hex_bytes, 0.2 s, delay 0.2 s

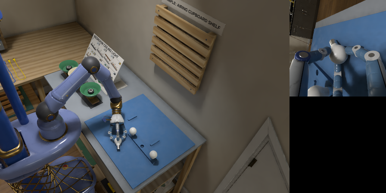R -65 1161 799, 12 52 -85, -6 85 52, 35, tips 0 -24 146, 23 13 146, -23 13 146. Base. Camera 1200, 6 70 71, 100 -8 0

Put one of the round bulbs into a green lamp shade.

7FE7AD7CC800800800DB7800800800800800800800800800800800800
